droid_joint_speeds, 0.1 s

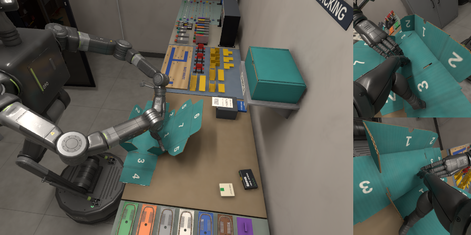R joints 69 19 -78 64 85 -69 -82, 545 -63 891, 35 -17 -92, -43 85 -31, 96, tips 14 -37 106, 21 130 107, 4 131 108, -13 131 105, -30 123 86. L joints 61 33 -77 70 104 -59 -68, 495 120 859, 1 -2 -100, 1 100 -2, 96, tips 17 22 117, 21 -116 119, 4 -116 120, -12 -116 116, -28 -113 96. Torso joints 371. Base. Camera 685 -681 1733, -7 69 -72, 99 12 2

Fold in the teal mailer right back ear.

[0.03, 0.06, -0.13, 0.30, -0.15, -0.15, 0.35, 0.00, 0.000, 0.000, 0.000, 0.000, 0.000, 0.000, 0.000, 0.000, 0.000, 0.000, 0.000, 0.000, 0.000, 0.000, 0.000, 0.00, 0.00, 0.00, 0.00, 0.00, 0.00, 0.00, 0.00, 0.000, 0.000, 0.000, 0.000, 0.000, 0.000, -0.005, 0.018, 0.007, 0.000, 0.000, 0.000, 0.000, 0.000, 0.000, 0.000, 0.000, 0.000, 0.00]
